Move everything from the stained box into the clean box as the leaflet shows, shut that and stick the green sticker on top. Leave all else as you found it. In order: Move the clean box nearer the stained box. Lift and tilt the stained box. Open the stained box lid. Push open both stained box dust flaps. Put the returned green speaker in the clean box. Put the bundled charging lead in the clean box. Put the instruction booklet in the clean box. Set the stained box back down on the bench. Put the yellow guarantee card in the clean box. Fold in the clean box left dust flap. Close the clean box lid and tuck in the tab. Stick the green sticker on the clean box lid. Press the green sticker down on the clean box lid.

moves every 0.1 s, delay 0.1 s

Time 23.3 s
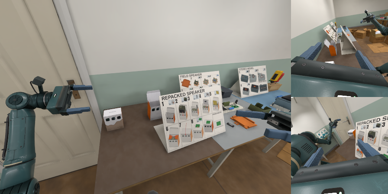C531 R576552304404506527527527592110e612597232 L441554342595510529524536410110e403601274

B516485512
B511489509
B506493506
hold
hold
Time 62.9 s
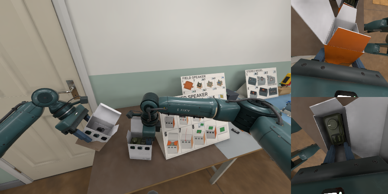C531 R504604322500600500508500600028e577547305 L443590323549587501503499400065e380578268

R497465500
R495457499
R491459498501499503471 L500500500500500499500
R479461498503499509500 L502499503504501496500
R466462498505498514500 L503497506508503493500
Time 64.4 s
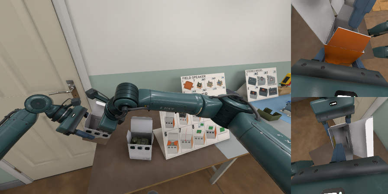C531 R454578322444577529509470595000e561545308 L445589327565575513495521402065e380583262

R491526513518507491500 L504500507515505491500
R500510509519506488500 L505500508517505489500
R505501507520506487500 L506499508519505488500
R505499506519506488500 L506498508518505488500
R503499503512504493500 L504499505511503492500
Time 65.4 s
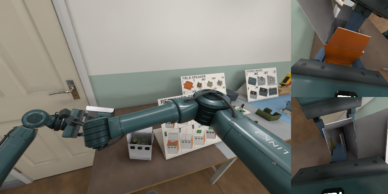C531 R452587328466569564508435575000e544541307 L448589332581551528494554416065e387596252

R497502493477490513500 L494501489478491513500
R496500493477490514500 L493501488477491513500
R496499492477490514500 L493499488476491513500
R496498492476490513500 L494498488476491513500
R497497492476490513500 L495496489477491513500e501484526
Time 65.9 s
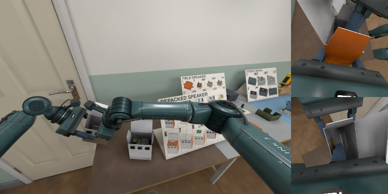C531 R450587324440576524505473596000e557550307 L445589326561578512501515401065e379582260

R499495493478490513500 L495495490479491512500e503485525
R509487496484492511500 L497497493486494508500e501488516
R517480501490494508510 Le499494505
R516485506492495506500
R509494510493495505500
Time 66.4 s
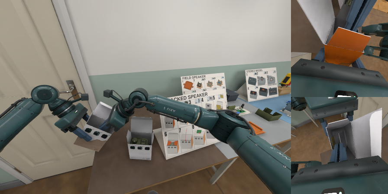C531 R454580322425566493493503600008e565560306 L443588322549587497511491401065e379575269

R504499508495497502500
R501500503
R500500500
hold
hold
R493501491508507492500 L502499494497500495500
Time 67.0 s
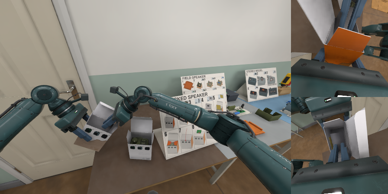C531 R455580325423563486489508599010e566562305 L443588322549587498511491401065e379575269

R486503482513512486500 L504499488493499490500
R482508479507509485500 L503499485492500487500
R485515483496503487504 L503499486492501488500
R492512488488499491500 L503499490493500491500
R499504490485496494500 L503498492494500493500
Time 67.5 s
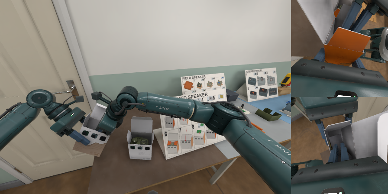C531 R450583318437578500501501600011e558552307 L445588317562578488507479402065e377577264

R502499490483495496500 L502497493495500493500
R503498491482496496513 L502498492495501493500
R505494490477496496500 L502499489492501492500
R507490487472496496500 L502498486489501491500
R506490486474498495500 L502497484485501492500
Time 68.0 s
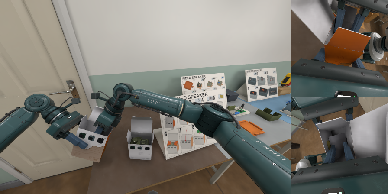C531 R450583313445578469496534594026e551554307 L446587312572567479503468405065e377579260

R503492485479500494500 L502495482483502493500e494492495
R501493485481502493500 L501494482482502493500e493490495
R501494486483502494500 L501493484484501494500e497496496
R501497491489501496500 L501496490490501496500
R500499496 L500498496496500498500
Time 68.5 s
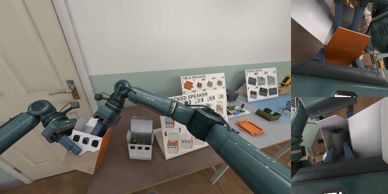C531 R452579305452565441502568573027e545557306 L447584303579548461495441419065e375577258

L500500499
hold
hold
hold
R500497496492501500500 L499496494491501500500
R500494491483501501500 L499493489483502500500e497492503
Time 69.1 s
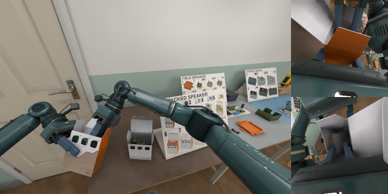C531 R452579304453563438503571570027e544557305 L447584302579545459494439421065e375577257

R499494490480501501500 L499492487481502501500e494487502
R499494490480501500500 L499491487480502501500e496490502
R499494490480502500500 L498490487480501500500e499497500
R499494492481502501500 L498491488481501500500e499498499
R500496495488501500500 L499495493489501500500
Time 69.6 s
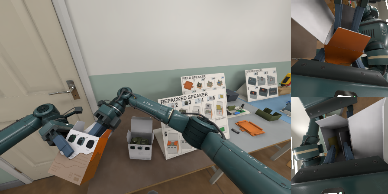C531 R451575299450539422504590542027e543565303 L446579295577529444493416447065e374573258

R500498498496500500500 L500498498496501500500
hold
L500500500
hold
hold
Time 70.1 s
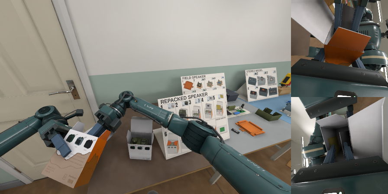C531 R451574298450530419504594533027e542567303 L446578293577523440492411456065e373573258

R500505507510500504500 L500505509510500504500e498492505
R501509515519500508500 L500510518519499508500e499489510
R501510519523500509500 L499511523524499509500
R500510519524500509500 L499511523524499509500
R500510519524500509500 L499510523524500509500
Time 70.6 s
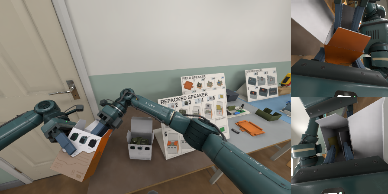C531 R452577303446543427496585553027e544565304 L446581299574542448500422437065e373571261

R500510520524500509500 L499509524523499509500
R500509521524500509500 L498508524523499509500
R500509520523500509500 L498508524524499510500
R500509521523500509500 L498507525524499510500
R499508520523500508484 L498505524522500509500
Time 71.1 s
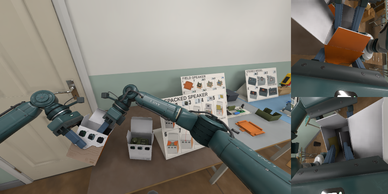C531 R452582313438561450484552584027e550563305 L445586312565572474511458410065e374569264

R498507517521503508500 L497503518516501508500
R497506513518507508500 L498501511510501507500
R497506512516509508500 L498500509507502507500
R496504512516509507500 L498500508506502507500
R496504509515509504500 L499500505504501504500
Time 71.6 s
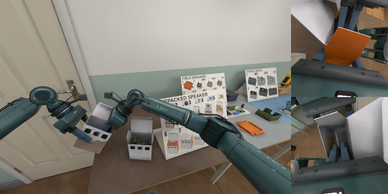C531 R451586322426564479486516598011e559565305 L444588321553585494513485402065e375568267

R497504506513509502489
R498502503508506501500 L500500500
hold
L500500500500500500500
hold
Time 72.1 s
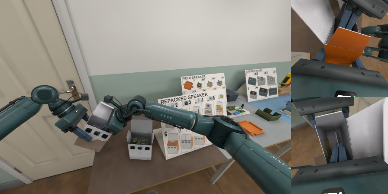C531 R449588325422563500497497600001e563565304 L443588322550587497512489401065e375568268

hold
R508487499
R516472499
R523461501497498500500
R526460503494496500500
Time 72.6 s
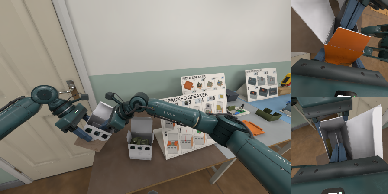C531 R453582325422563500497497600001e566562305 L444588322550587497512489401065e375568268

R528458505493495500500
R529456506493495499500
R530457507495496498500
R530461507497498496500
R529473503500501489500
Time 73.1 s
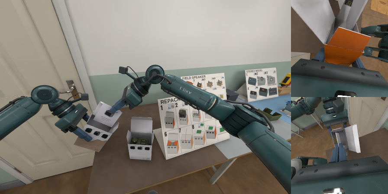C531 R467559327424563487490508599001e573552305 L444588322550587497512489401065e375568268

R527486498503504481500
R524496495504505476500
R523500494504506475500
R523505494505506476500
R523510495506506477500
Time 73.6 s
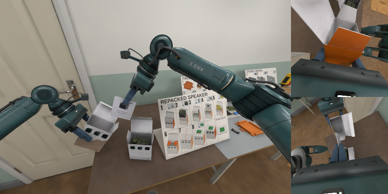C531 R482552327448585494499506600001e575535305 L444588322550587497512489401065e375568268

R522522496506505481500
R520533498506504487500
R517540500506502493500
R512540501505500498500
R506526501503500500500
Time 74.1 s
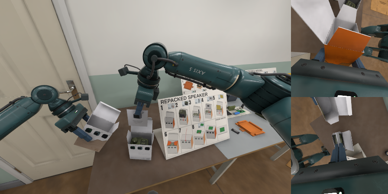C531 R493565325475596508507494600001e578531304 L444588322550587497512489401065e375568268

R502510501
hold
R500500500
hold
hold
R501515502500499500500
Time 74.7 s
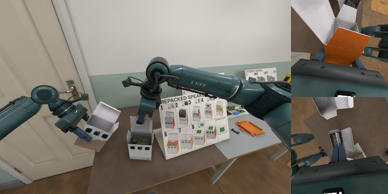C531 R495572325475596510507491599001e580534303 L444588322550587497512489401065e375568268

R501529504
R501529507499499500500
R501520509498499500500
R501518507
R500521504498500500500
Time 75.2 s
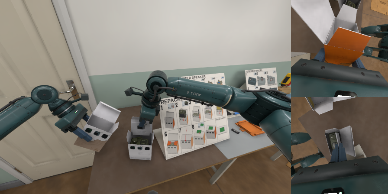C531 R495583328475596508506493600001e581540304 L444588322550587497512489401065e375568268

R500526502498500500500
R500528501497500500510
R500519501498500500508
hold
hold
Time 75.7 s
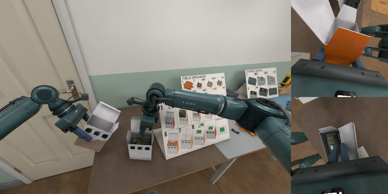C531 R495595329475597505505497600008e580547304 L444588322550587497512489401065e375568268

hold
hold
R496481496499500501500 L500501501501501498500
R490462492497500503492 L501501501502501497500
R476453492499499509500
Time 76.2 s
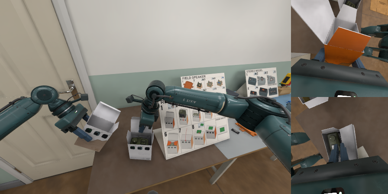C531 R494589328473596504506498600008e580546304 L444588322551586497511490401065e375568267

R463455495503498515500 L500500500500500499500
R454463496505498520500
R450472496505497522500
R446484495506497524500
R446496496506498523500
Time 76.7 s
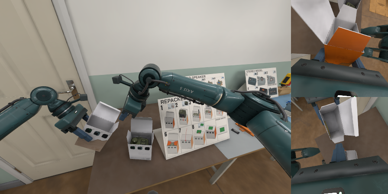C531 R472570326445583507503493600000e574543306 L444588322552585498511490401065e375569266

R456515498506499514500 L501500500499499498500
R467531502505501504500 L501501499498499497500
R473538503505503499500 L501501498497498496500
R478537502503503496500 L502501497496498495500
R489524496494501491500 L505500492490498491500
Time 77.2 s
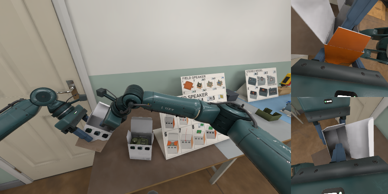C531 R452581325433573515505484599000e563552307 L444589322556583496513486402065e374569265

R501509490485499487500 L508499487483498487500
R507500486480498485500 L509498484480499485500
R508498485479498484500 L510497484479499484500
R507497486479498484500 L510496484479499484500
R506497487480498485500 L509496485480499485500
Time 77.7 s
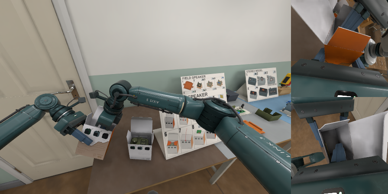C531 R453585320454588490503512599000e552549307 L449588315575561474508453412065e375572264

R504498492487499490500 L505497491488499490500
hold
hold
R500501501502500501500 L500500501502500502500
R497501506511503506500 L496502506510503506500
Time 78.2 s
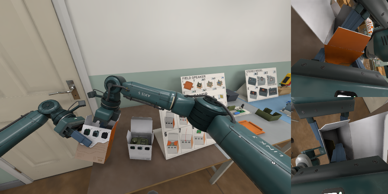C531 R454584317464590476504527596000e544547307 L450587311581548467503440420065e376575262

R495502511521506511500 L493504513520505511500
R495501513526507514500 L492505517525506514500
R495500513526507514500 L491504517526506515500
R495499513526507514500 L491502518526506514500
R495499513526506514500 L491500518526506514500
